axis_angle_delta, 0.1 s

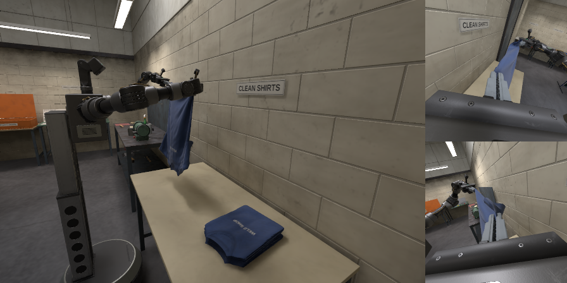R 616 -330 756, 35 94 0, 94 -35 0, 3. L 617 127 795, 33 -91 -26, -94 -34 0, 3. Base. Camera 125 -1465 722, 48 85 -24, 87 -49 2

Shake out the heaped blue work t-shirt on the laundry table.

right position: 0.1 0.0 0.0; rotation: 0.01 -0.97 0.24 0.1; gripper: 0.0
left position: 0.1 0.0 0.0; rotation: -0.65 0.63 -0.43 0.1; gripper: 0.5
base: 5.0 0.0 0.0
